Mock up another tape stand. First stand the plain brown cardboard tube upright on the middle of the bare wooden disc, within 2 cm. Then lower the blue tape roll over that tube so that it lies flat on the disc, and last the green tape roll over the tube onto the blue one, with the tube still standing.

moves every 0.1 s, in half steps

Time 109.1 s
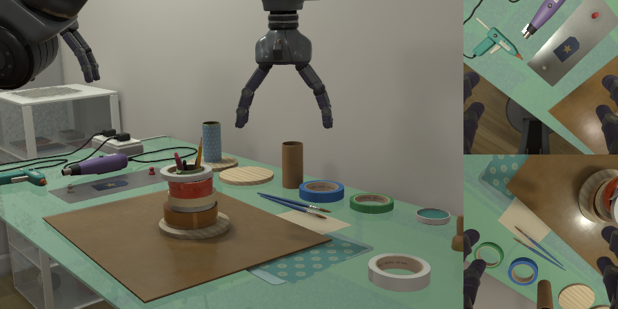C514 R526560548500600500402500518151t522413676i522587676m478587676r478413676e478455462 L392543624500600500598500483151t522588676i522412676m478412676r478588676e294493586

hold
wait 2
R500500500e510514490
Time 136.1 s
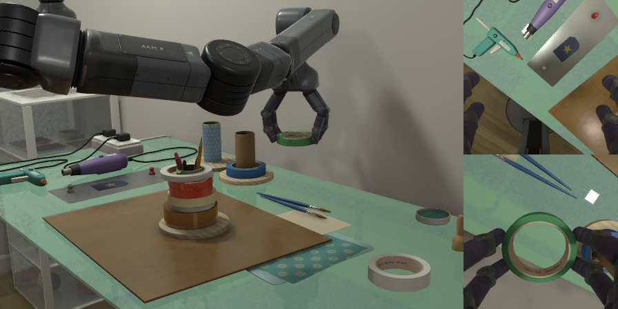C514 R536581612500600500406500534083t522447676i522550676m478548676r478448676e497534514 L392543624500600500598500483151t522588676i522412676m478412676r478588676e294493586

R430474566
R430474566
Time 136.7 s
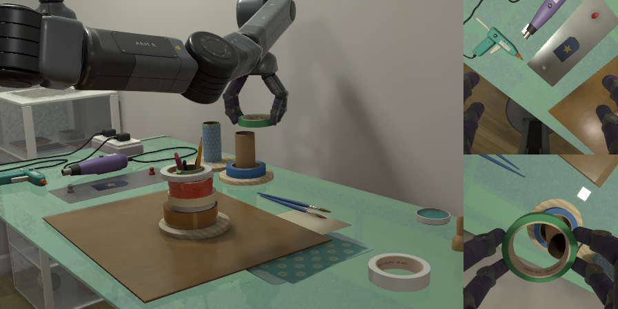C514 R513574633500600499406500534083t522447676i522550676m478548676r478448676e487532532 L392543624500600500598500483151t522588676i522412676m478412676r478588676e294493586

R453508545
R471520527
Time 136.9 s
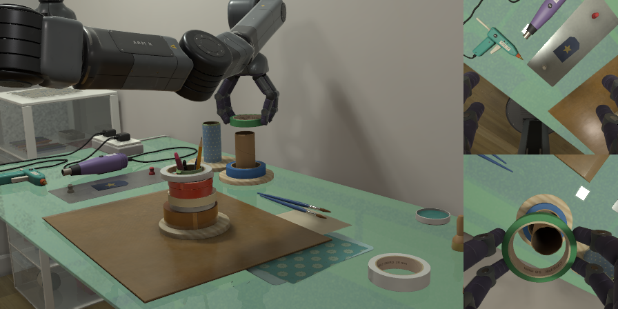C514 R508576638500600499406500534083t522447676i522550676m478548676r478448676e484531536 L391543624500600500598500483151t522588676i522412676m478412676r478588676e294493586

R486524513
R496518502
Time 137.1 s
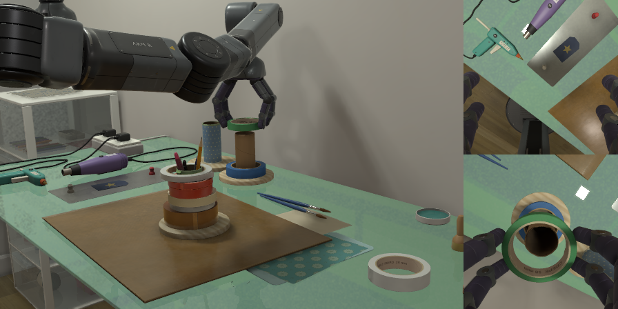C514 R507578639500600499406500534083t522447676i522550676m478548676r478448676e483532537 L392543624500600500598500483151t522588676i522412676m478412676r478588676e294493586

R500504500502500501500
R501498498
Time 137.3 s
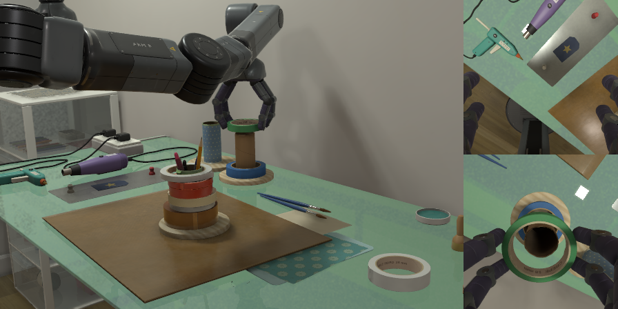C514 R507579639500600500406500534083t522447676i522550676m478548676r478448676e483532537 L392543624500600500598500483151t522588676i522412676m478412676r478588676e294493586

hold
R500502500
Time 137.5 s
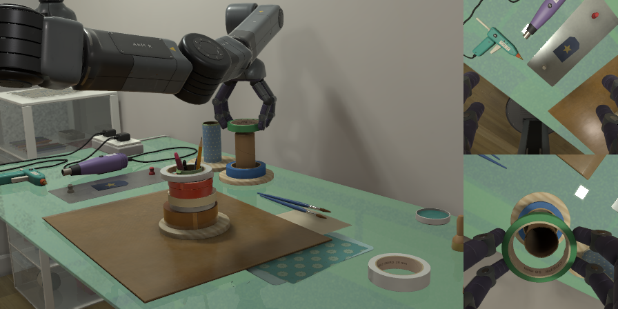C514 R507579639500600500406500534083t522447676i522550676m478548676r478448676e483532537 L392543624500600500598500483151t522588676i522412676m478412676r478588676e294493586

R499512502e495512501
R497526501
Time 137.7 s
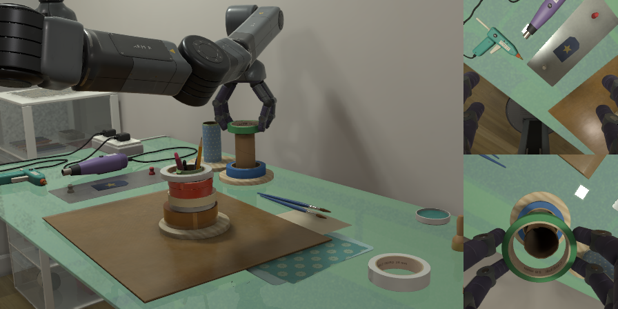C514 R507581639500600500406500534083t522447676i522550676m478548676r478448676e483533537 L392543624500600500598500483151t522588676i522412676m478412676r478588676e294493586

R498544499
R500558500
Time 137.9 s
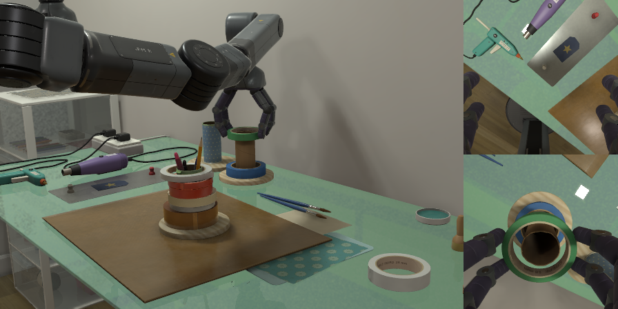C514 R507586639500600500406500534083t522447676i522550676m478548676r478448676e483535537 L392543624500600500598500483151t522588676i522412676m478412676r478588676e294493586

R500570500
R500570500
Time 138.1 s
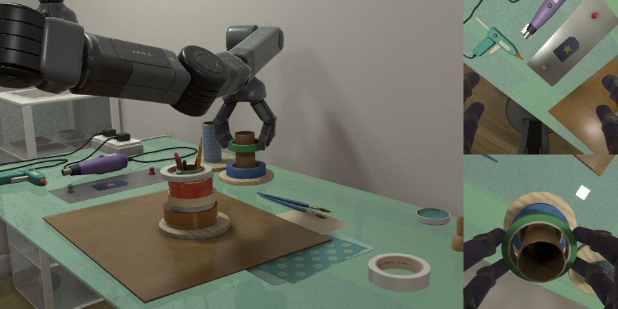C514 R507594639500600500406500534083t522447676i522550676m478549676r478448676e482538536 L392543624500600500598500483151t522588676i522412676m478412676r478588676e294493586

R498558499
R498540499
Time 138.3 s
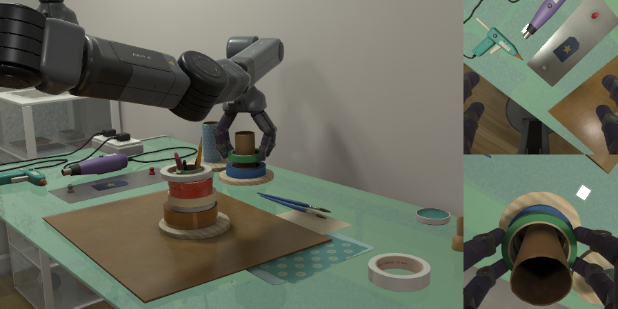C514 R507600639500600500406500534084t522447676i522550676m478549676r478448676e482540536 L392543624500600500598500483151t522588676i522412676m478412676r478588676e294493586

R498526499
R500518500i500495499m500495499r500505500
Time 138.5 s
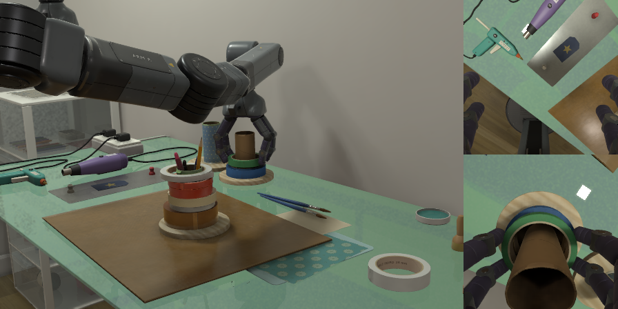C514 R507603639500600500406500534084t522447676i522550676m478549676r478448676e481542536 L392543624500600500598500483151t522588676i522412676m478412676r478588676e294493586

R500510500t500501500i500498500m500498500r500502500
Rt500499500i500501500m500501500r500499500
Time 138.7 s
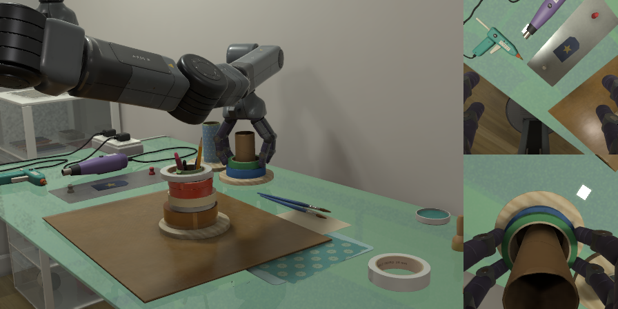C514 R507604639500600500406500534085t522447676i522551676m478549676r478447676e481542536 L392543624500600500598500483151t522588676i522412676m478412676r478588676e294493586

Rt500498500i500502500m500502500r500498500
Rt500497500i500503500m500503500r500497500
Rt500496500i500504500m500504500r500496500
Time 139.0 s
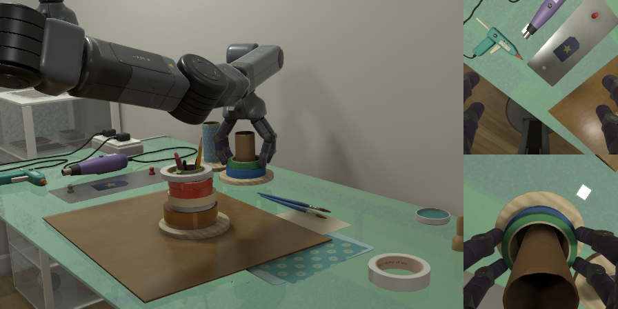C514 R507603639500600500406500534090t522444676i522553676m478552676r478445676e481542536 L392543624500600500598500483151t522588676i522412676m478412676r478588676e294493586

Rt500491500i500511500m500513500r500490500
Rt500493500i500510500r500492500
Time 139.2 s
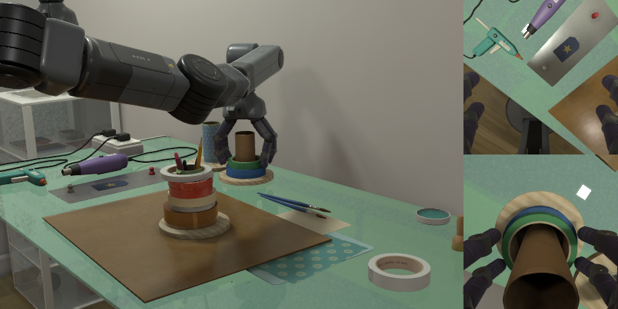C514 R507603639500600500406500534101t522439676i522559676m478559676r478440676e481542536 L392543624500600500598500483151t522588676i522412676m478412676r478588676e294493586

hold
hold
hold
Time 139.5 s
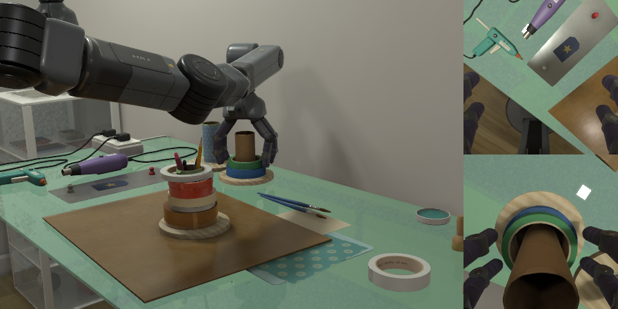C514 R507603639500600500406500534107t522437676i522563676m478564676r478437676e481542536 L392543624500600500598500483151t522588676i522412676m478412676r478588676e294493586

hold
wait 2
R500482500
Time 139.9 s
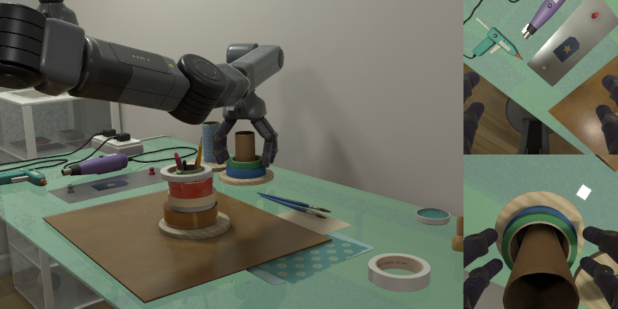C514 R507603639500600500406500534107t522437676i522563676m478564676r478437676e481542536 L392543624500600500598500483151t522588676i522412676m478412676r478588676e294493586

R500462500
R500434500
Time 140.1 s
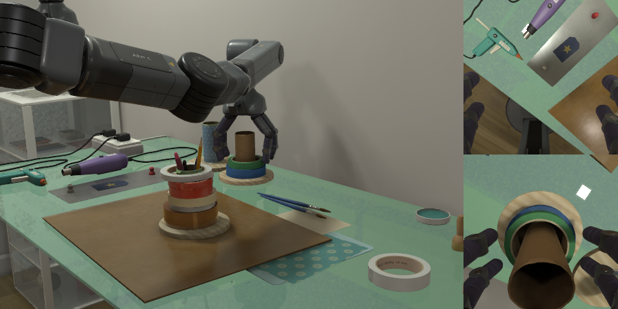C514 R507599639500600500406500534107t522437676i522563676m478564676r478437676e482541536 L392543624500600500598500483151t522588676i522412676m478412676r478588676e294493586

R498412499
R497398498
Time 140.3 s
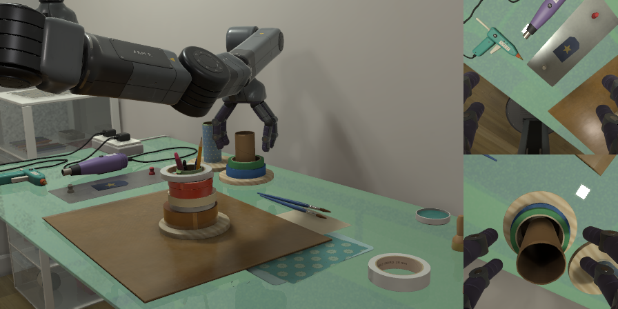C514 R507590639500600500406500534107t522437676i522563676m478564676r478437676e483537536 L392543624500600500598500483151t522588676i522412676m478412676r478588676e294493586

R494398490
R485402473
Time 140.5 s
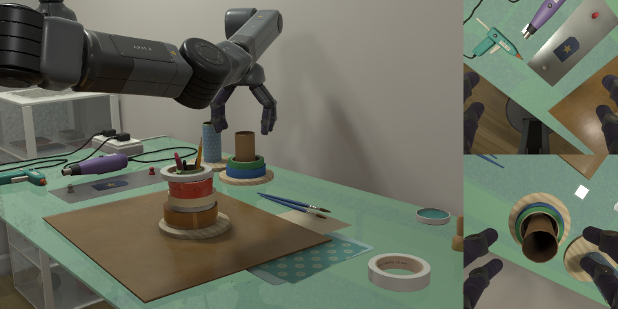C514 R506579638500600500406500534107t522437676i522563676m478564676r478437676e484534536 L392543624500600500598500483151t522588676i522412676m478412676r478588676e294493586

R476412454
R468426440
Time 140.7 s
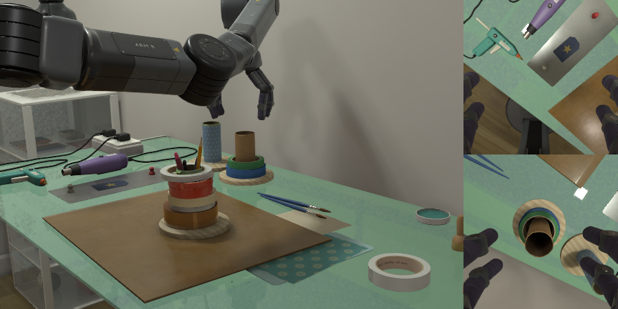C514 R504569633500600501406500534107t522437676i522563676m478564676r478437676e487533532 L392543624500600500598500483151t522588676i522412676m478412676r478588676e294493586

R463442435e537490448
R470462448e532478456
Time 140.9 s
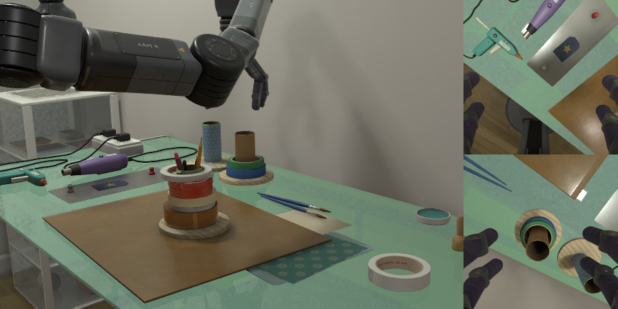C514 R500562626501600501406500534107t522437676i522563676m478564676r478437676e492532526 L392543624500600500598500483151t522588676i522412676m478412676r478588676e294493586

R481476466e521476471
R488490484
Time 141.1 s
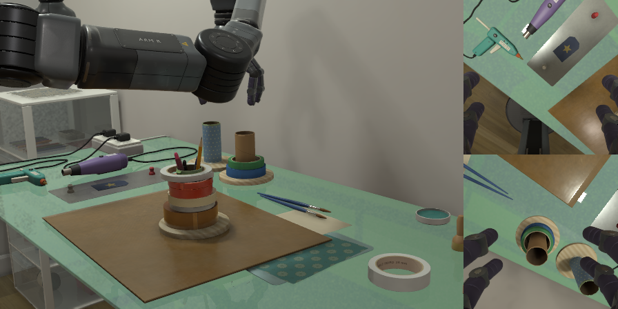C514 R497559622501600501406500534107t522437676i522563676m478564676r478437676e494529522 L392543624500600500598500483151t522588676i522412676m478412676r478588676e294493586

R496498495
hold
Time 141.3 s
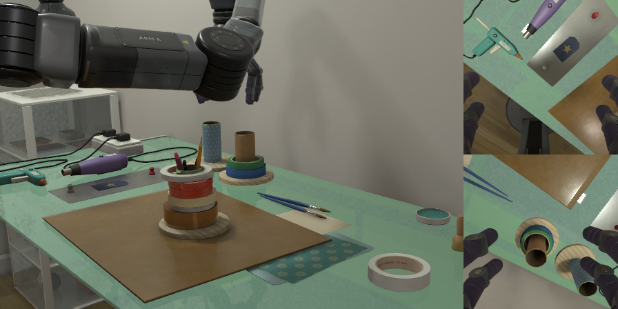C514 R497559621500600500406500534107t522437676i522563676m478564676r478437676e495529521 L392543624500600500598500483151t522588676i522412676m478412676r478588676e294493586

R500500500
hold
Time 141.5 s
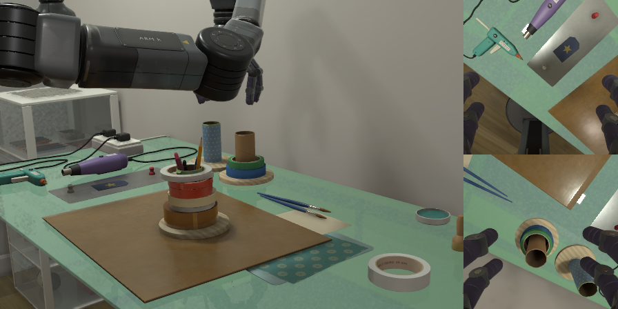C514 R497559621500600500406500534107t522437676i522563676m478564676r478437676e494529522 L392543624500600500598500483151t522588676i522412676m478412676r478588676e294493586

hold
hold
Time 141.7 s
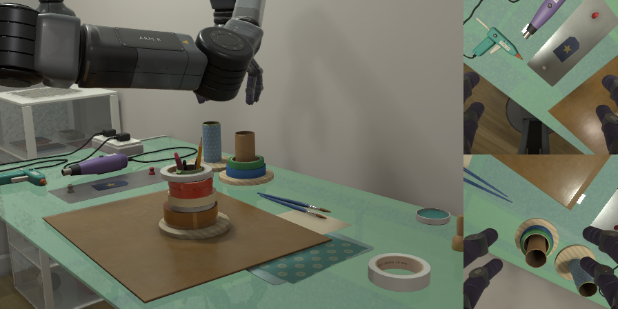C514 R497559621500600500406500534107t522437676i522563676m478564676r478437676e494529522 L392543624500600500598500483151t522588676i522412676m478412676r478588676e294493586

hold
hold
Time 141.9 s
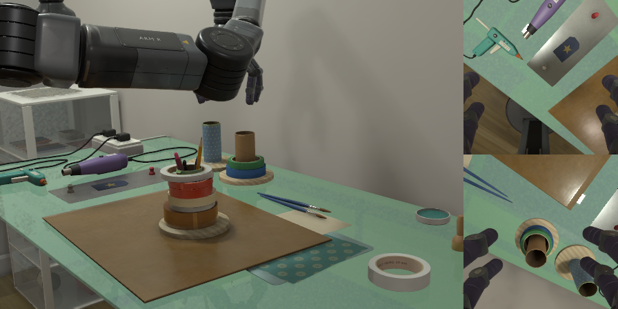C514 R497559621500600500406500534107t522437676i522563676m478564676r478437676e494529522 L392543624500600500598500483151t522588676i522412676m478412676r478588676e294493586

hold
hold
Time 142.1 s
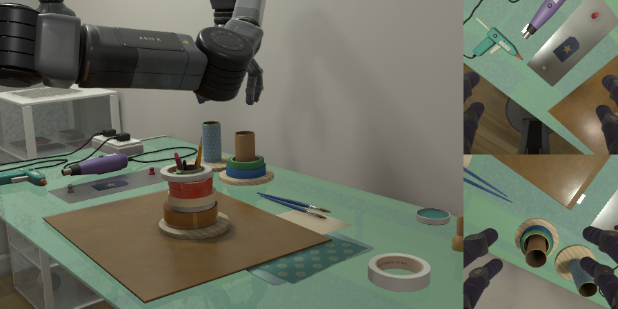C514 R497559621500600500406500534107t522437676i522563676m478564676r478437676e494529522 L392543624500600500598500483151t522588676i522412676m478412676r478588676e294493586

done
